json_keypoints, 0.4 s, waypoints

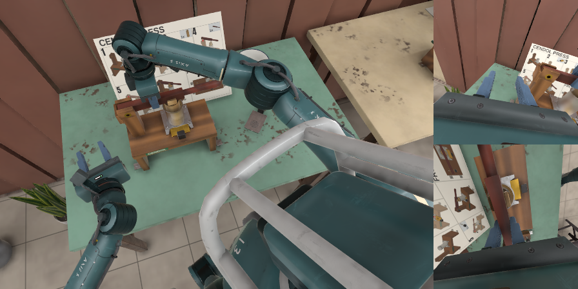R 572 11 250, 0 -1 -100, -96 28 0, 19. L 518 215 252, 98 -2 -20, -2 -100 0, 44. Base. Camera 110 106 848, 38 -24 -89, -55 -83 0
{"right": {"points": [572.1, 13.1, 370.0, 590.3, 5.9, 250.0, 552.8, 16.8, 250.0]}, "left": {"points": [400.6, 218.0, 275.8, 517.5, 183.3, 251.7, 518.8, 247.6, 251.6]}, "base": [0.0, 0.0, 0.000]}

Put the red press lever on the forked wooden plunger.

{"right": {"points": [574.4, 17.8, 366.3, 583.4, 12.4, 246.4, 564.3, 18.1, 246.3]}, "left": {"points": [400.9, 217.8, 275.5, 517.8, 183.1, 251.4, 519.1, 247.4, 251.3]}, "base": [0.2, 0.0, 0.000]}
